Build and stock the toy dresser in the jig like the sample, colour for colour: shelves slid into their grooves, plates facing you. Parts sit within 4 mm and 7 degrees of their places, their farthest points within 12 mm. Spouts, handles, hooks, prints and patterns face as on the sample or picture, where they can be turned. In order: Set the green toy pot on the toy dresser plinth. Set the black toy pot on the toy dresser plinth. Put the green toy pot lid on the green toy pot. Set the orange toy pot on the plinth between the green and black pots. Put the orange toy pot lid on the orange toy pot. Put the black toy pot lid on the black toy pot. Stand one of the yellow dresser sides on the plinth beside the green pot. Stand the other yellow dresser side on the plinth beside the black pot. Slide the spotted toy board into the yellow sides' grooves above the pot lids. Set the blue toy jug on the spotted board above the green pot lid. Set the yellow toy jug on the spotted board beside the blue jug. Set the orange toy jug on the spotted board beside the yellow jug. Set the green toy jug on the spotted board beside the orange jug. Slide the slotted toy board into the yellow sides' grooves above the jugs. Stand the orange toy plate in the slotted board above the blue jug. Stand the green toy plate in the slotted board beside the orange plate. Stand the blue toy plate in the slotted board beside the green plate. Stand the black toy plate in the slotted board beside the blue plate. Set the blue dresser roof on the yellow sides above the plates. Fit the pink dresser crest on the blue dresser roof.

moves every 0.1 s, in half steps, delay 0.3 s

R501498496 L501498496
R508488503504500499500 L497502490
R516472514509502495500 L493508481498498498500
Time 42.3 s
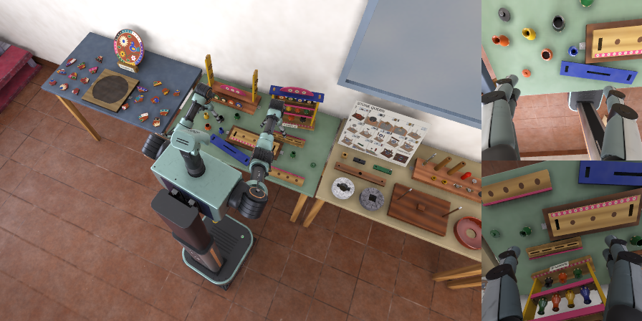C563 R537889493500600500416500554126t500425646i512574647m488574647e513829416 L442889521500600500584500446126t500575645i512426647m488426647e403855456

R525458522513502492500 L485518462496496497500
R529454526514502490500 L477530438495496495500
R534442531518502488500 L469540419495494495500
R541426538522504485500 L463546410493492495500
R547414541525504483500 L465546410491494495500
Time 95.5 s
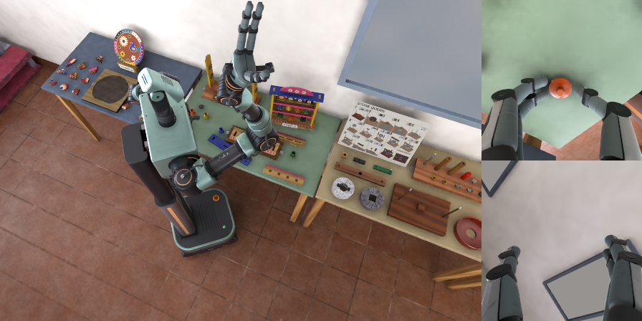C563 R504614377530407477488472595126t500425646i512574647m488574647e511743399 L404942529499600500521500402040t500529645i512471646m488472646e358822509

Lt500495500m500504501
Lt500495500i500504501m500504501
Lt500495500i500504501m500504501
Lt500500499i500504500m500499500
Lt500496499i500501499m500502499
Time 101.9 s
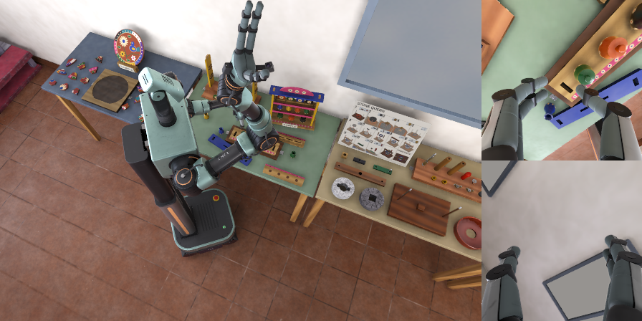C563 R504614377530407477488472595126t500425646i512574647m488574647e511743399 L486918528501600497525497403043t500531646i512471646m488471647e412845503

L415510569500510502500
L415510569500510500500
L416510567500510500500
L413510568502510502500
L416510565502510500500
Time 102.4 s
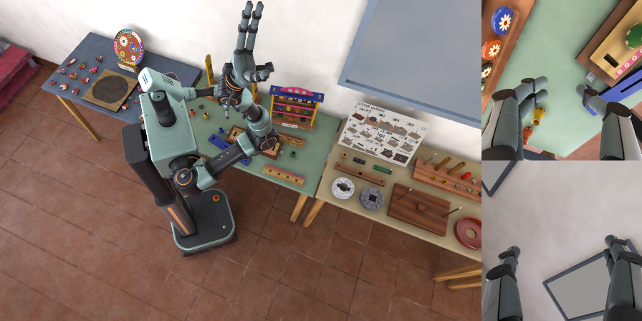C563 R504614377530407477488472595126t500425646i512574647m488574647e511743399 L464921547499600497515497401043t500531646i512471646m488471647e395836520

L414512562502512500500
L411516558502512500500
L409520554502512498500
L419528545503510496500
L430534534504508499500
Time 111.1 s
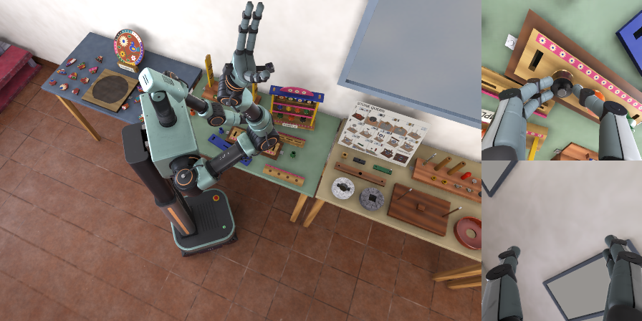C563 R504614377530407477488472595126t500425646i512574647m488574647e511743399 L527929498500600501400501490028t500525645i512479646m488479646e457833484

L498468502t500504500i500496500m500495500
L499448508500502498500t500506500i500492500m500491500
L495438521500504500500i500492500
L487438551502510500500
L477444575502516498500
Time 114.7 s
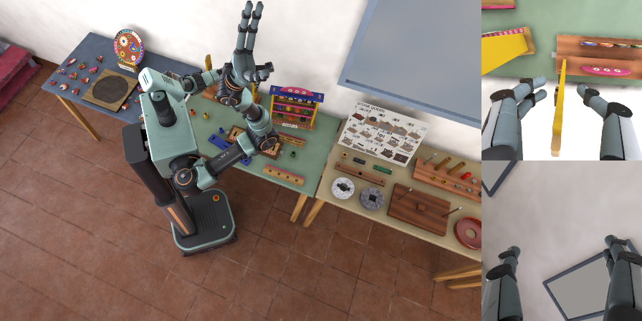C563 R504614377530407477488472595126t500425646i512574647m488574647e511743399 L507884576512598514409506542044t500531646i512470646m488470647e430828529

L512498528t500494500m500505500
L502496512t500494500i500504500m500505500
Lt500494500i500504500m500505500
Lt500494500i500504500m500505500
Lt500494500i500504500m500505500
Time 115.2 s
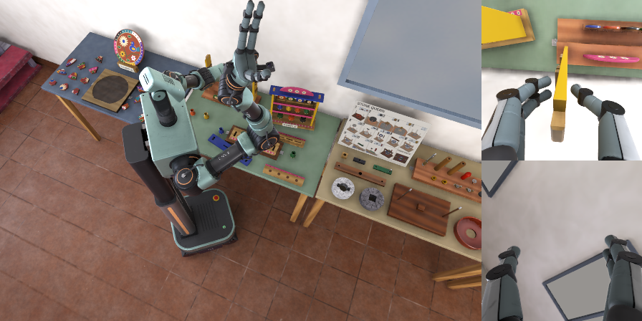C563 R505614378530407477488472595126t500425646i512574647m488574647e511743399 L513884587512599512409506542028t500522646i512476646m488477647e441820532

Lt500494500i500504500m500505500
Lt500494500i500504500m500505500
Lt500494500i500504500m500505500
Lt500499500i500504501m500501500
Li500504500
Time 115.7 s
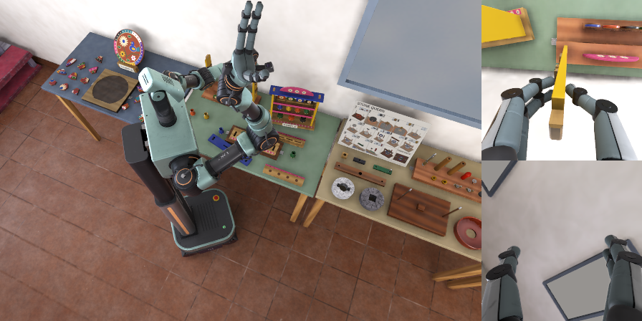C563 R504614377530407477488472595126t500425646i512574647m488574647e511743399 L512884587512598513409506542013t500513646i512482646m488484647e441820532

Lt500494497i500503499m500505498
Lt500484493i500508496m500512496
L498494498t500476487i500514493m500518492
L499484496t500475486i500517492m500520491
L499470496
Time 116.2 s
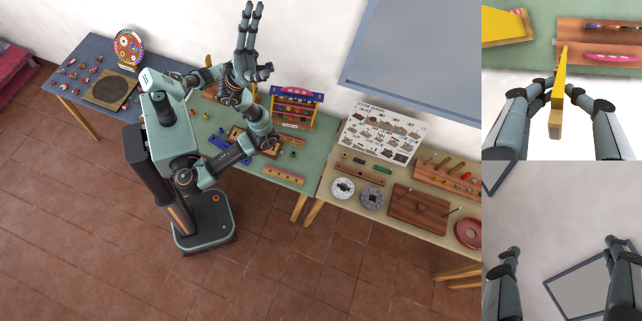C563 R504614377530407477488472595126t500425646i512574647m488574647e511743399 L512884587512598513409506542009t500511646i512485647m488486647e441820532

L497454495
L495444489t500477487
L487452466500500502500
L474468442
L463482420502498502500
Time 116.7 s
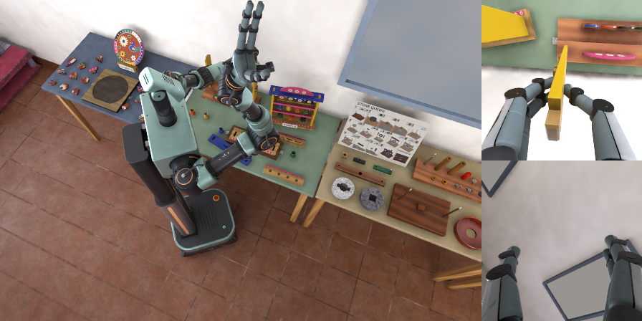C563 R504614377530407477488472595126t500425646i512574647m488574647e511743399 L512877587512598513410506542006t500509645i512485646m488486647e440820533

L457488407
L454492398500500502500
L454496400
L452500398500500500500
L454500402
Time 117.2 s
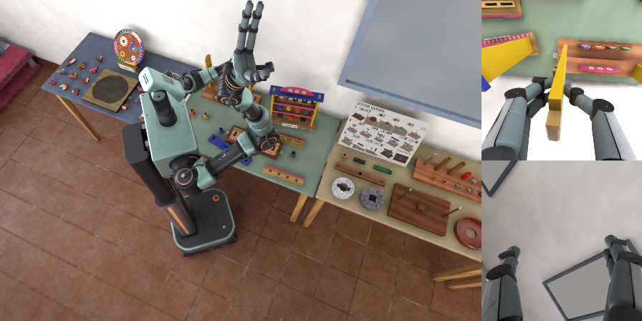C563 R504614377530407477488472595126t500425646i512574647m488574647e511743399 L506871571511598514409504541006t500509645i512486646m488486647e427827531

L450502402500500500500
L449502404500500498500
L447504403
L449506408
L450512412496502499500
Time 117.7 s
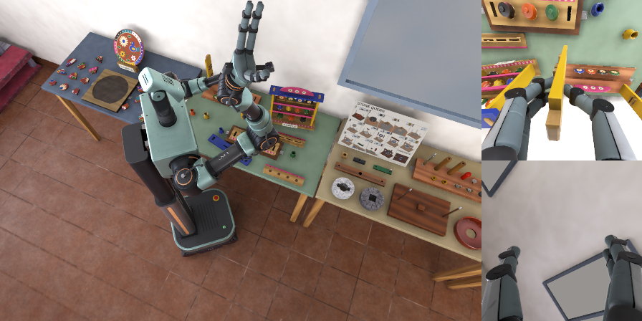C563 R504614377530407477488472595126t500425646i512574647m488574647e511743399 L492871543511598515409504542006t500509645i512486646m488486647e411835524

L457516423
L471520449498500500500
L486522474
L495514491
hold
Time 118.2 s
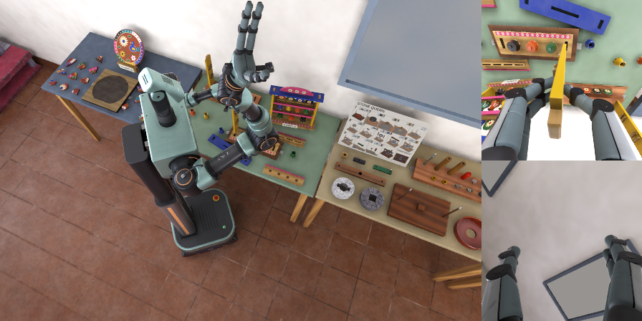C563 R504614377530407477488472595126t500425646i512574647m488574647e511743399 L480875520513598513410506542006t500509645i512486646m488486647e398842508

hold
L498498500
hold
hold
L496492499502502498500
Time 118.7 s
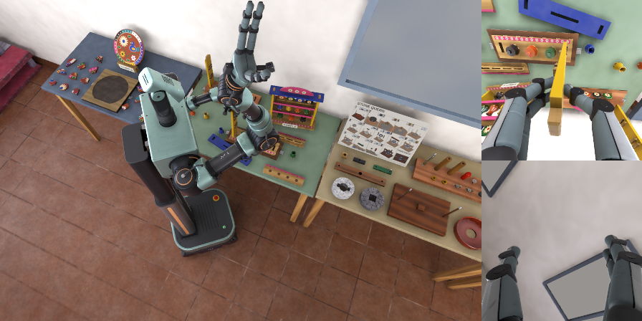C563 R505614377530407477488472595126t500425646i512574647m488574647e511743399 L479878519512598513409506542006t500509645i512486646m488486647e396844503

L496490501507504497500
L496496501507504497500
L496502497
L496502497
Lt500478488i500518492m500520491
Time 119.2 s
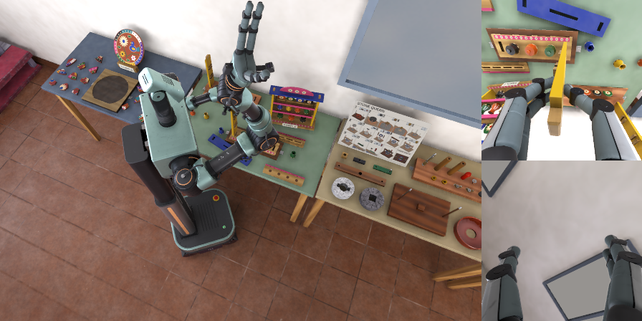C563 R504614377530407477488472595126t500425646i512574647m488574647e511743399 L478877519514598516410506544006t500509645i512486646m488486647e395844503

hold
hold
L500504500
L502512502
L502512502
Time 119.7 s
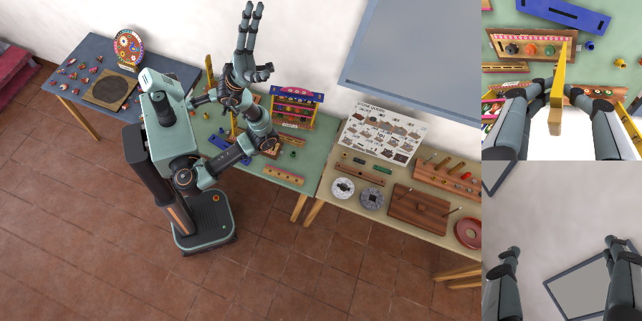C563 R504614377530407477488472595126t500425646i512574647m488574647e511743399 L478877519514598516411506544006t500509645i512486646m488486647e394844502

L500506500
L496506497
L496504497
hold
hold
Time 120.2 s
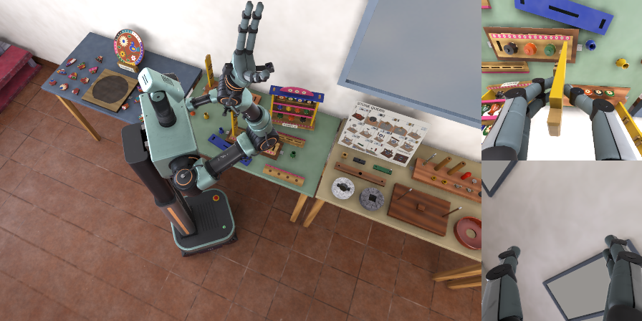C563 R504614377530407477488472595126t500425646i512574647m488574647e511743399 L479879520514598516411506544006t500509645i512486646m488486647e394844501

L496512497502500498500
L494522497
L494526497
L494528497
L496526499
L496524501
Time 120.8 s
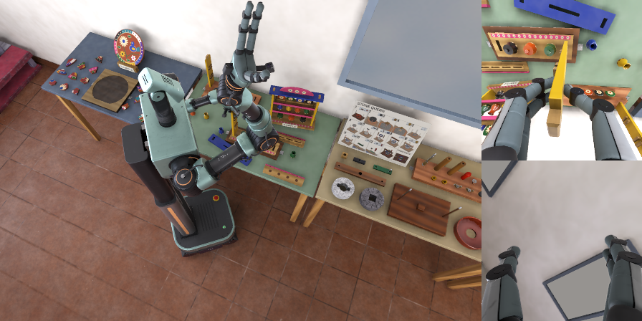C563 R504614377530407477488472595126t500425646i512574647m488574647e511743399 L479881519515597517411506544006t500509645i512486646m488486647e393844499

hold
hold
L496504499
L496500499
L496498499
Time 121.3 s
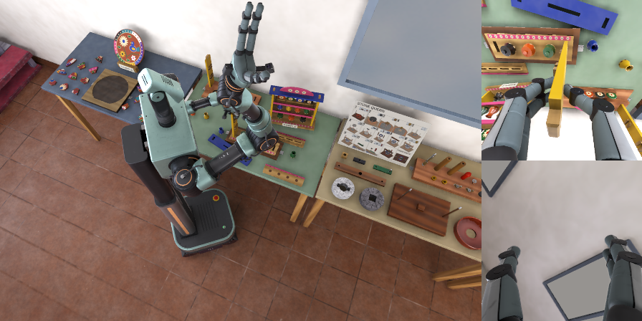C563 R504614377530407477488472595126t500425646i512574647m488574647e511743399 L479884519516597518411506545006t500509645i512486646m488486646e393844498

hold
hold
hold
Lt500483492i500514494m500516493
Lt500494497i500505498m500506498
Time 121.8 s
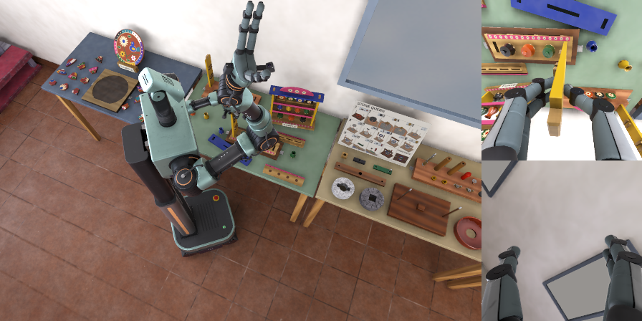C563 R505614377530407477488472595126t500425646i512574647m488574647e511743399 L478884519515597517411506544006t500509645i512486646m488486647e392844498

Lt500501500i500499500m500499500
L500498500t500502500i500498500m500498500
L505498511t500503500i500497500m500497500
L512500526t500504500i500496500m500496500
L521500548t500516500i500488500m500488500
L529496563t500520500i500483501m500484500
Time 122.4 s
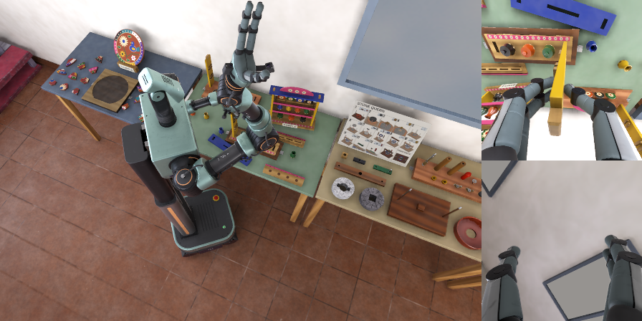C563 R504614377530407477488472595126t500425646i512574647m488574647e511743399 L478884519515597517411506544010t500511645i512484646m488484647e392844498

L526490569500494500500i500487501m500488500
L517486561500484500500i500494500
L500474555498468500500
L487462551498454500500
L479458547500448500500
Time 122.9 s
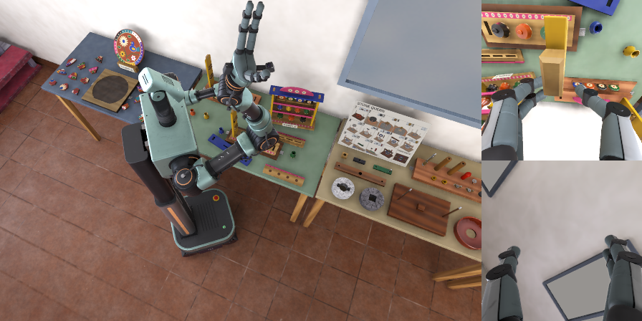C563 R505614377530407477488472595126t500425646i512574647m488574647e511743399 L485884534514597518409506542045t500531646i512468647m488469647e398841512

L475462545500446500500
L473466547500444500500
L475474549500444500500
L474478553500444500500
L474484553500444500500
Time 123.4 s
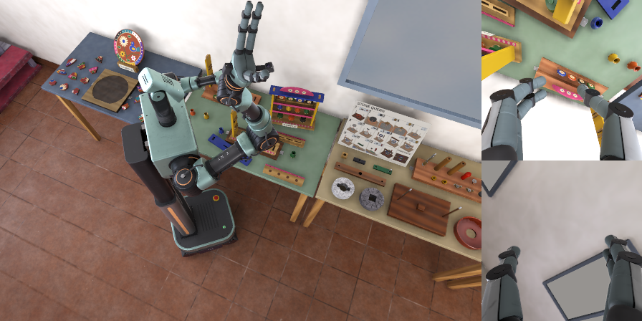C563 R504614377530407477488472595126t500425646i512574647m488574647e511743399 L480875548506598521400506499047t500533645i512468646m488468647e399832527

L474486557500444500500
L473488559500444500500
L474490557500444500500
L472490555502444498500
L472488555502444498500
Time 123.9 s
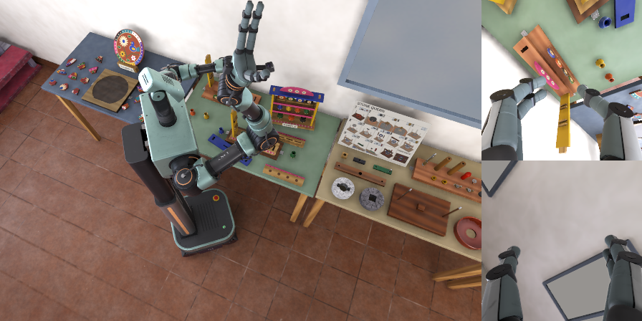C563 R504614377530407477488472595126t500425646i512574647m488574647e511743399 L474870563494598521414506449047t500533645i512468646m488468647e398820539

L470486552502444498500
L472486551502446498500
L472484551502444498500
L470482550504444499500
L470480550504444499500
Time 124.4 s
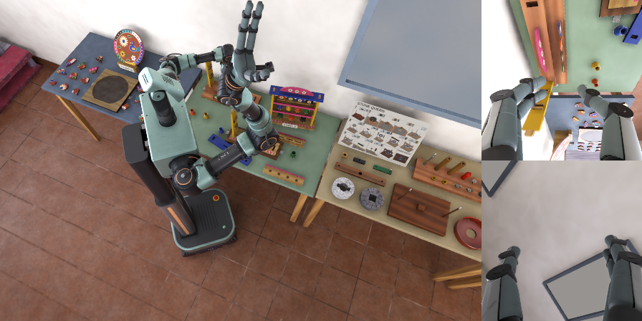C563 R504614377530407477488472595126t500425646i512574647m488574647e511743399 L466868578485598516451507413047t500533645i512468646m488468647e398811546

L472480551504444499500
L470480550504444499500
L469478550505446497500
L467480550505446497500
L465484547505446497500
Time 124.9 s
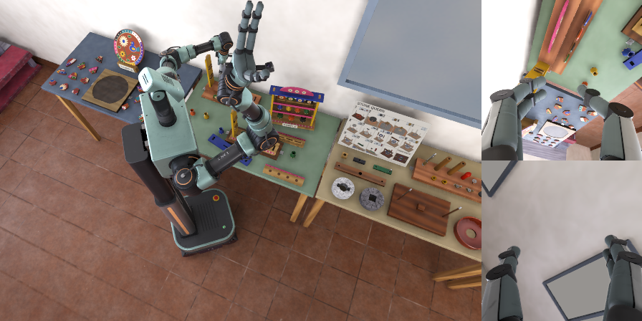C563 R504614377530407477488472595126t500425646i512574647m488574647e511743399 L459864593480598509502510400047t500533645i512468646m488468647e400804550

L463488545503446494500
L461490547505444493500
L457494544505444491500
L457496544506446489500
L457498546506448487500
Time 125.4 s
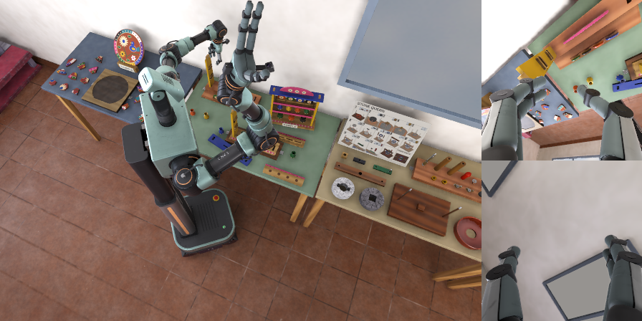C563 R504614377530407477488472595126t500425646i512574647m488574647e511743399 L450860606481598502551511415047t500533645i512468646m488468647e401799553

L461502545508452487500
L466506538508458487500
L476512523507472491500
L488516510505486497500
L496510501
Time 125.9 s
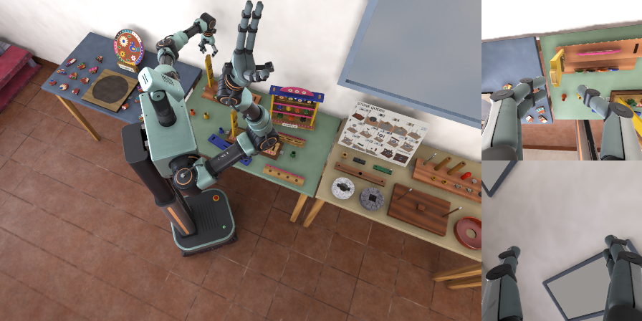C563 R504614377530407477488472595126t500425646i512574647m488574647e511743399 L440861619492600500586507449047t500533645i512468646m488468647e399792555

hold
hold
hold
hold
hold
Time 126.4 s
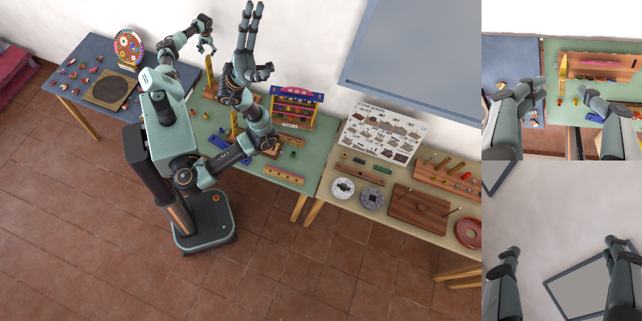C563 R504614377530407477488472595126t500425646i512574647m488574647e511743399 L438864622494600502591506458047t500533645i512468646m488468647e399793555

hold
L497496495
hold
hold
hold
L497506493500498498500t500495500i500505500m500506500
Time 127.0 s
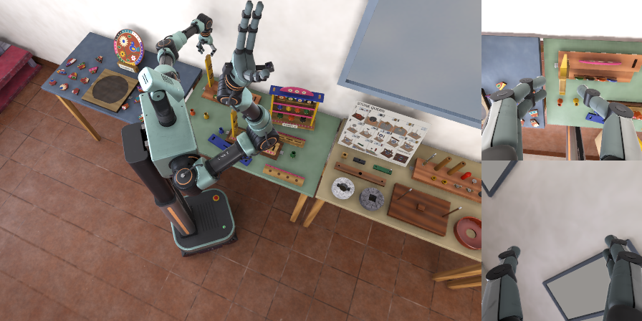C563 R504614377530407477488472595126t500425646i512574647m488574647e511743399 L438864622494600502590506458047t500533645i512468646m488468647e398793555

L497520492
L497542492t500495500
L497558493t500495500i500505500m500506500
L499566494502500500500t500495500i500505500m500506500
L499560496t500495500m500506500
L499546496t500495500i500505500m500506500
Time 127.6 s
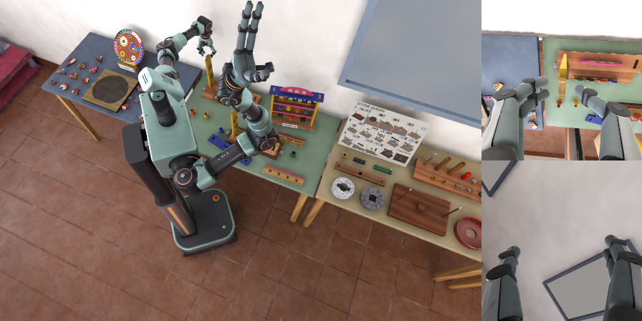C563 R504614377530407477488472595126t500425646i512574647m488574647e511743399 L438868622495600502591505459038t500528645i512472646m488473647e399795554

L497526495t500495500i500505500m500506500
L496510497t500495500m500506500
Lt500495500i500505500m500506500
Lt500495500i500505500m500506500
Lt500495500m500506499
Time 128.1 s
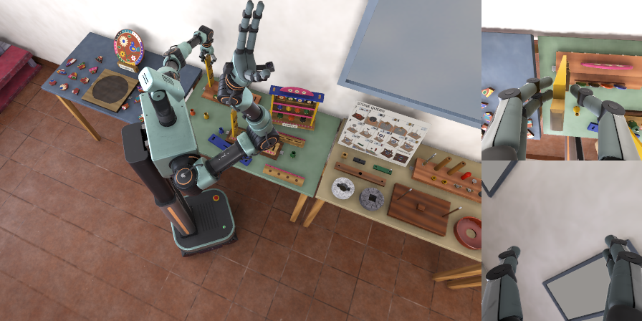C563 R505614378530407477488472595126t500425646i512574647m488574647e511743399 L438883621495600502591506459024t500521645i512479646m488482647e405804551

Lt500495500i500505500m500506499
Lt500501500i500505500m500501500
Lt500501500i500505500
Li500505500
Li500505500
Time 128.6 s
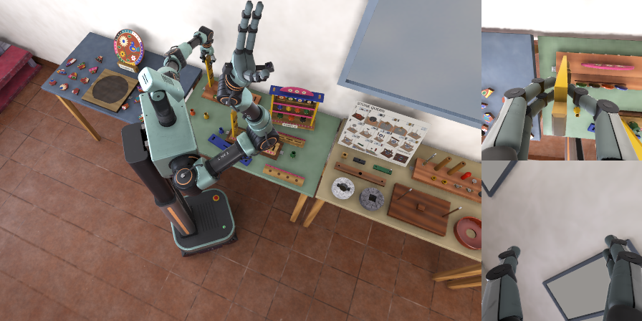C563 R504614377530407477488472595126t500425646i512574647m488574647e511743399 L438884621495600502591506459011t500515646i512485646m488488647e406804551

L499494496t500494498i500503499m500505498
L499488496t500485494i500509496m500512495
L499478496t500477488i500515492m500518492
L499466496t500476487i500517491m500518491
L497456495i500518491m500519491
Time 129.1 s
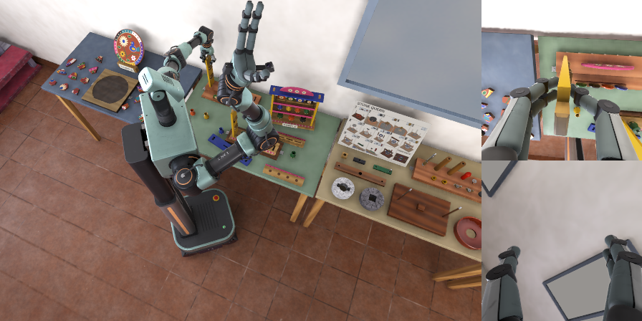C563 R504614377530407477488472595126t500425646i512574647m488574647e511743399 L438883621495600502591506459010t500516646i512490647m488489647e406804551

L497460495t500477488
L497472495
L499484496
hold
hold
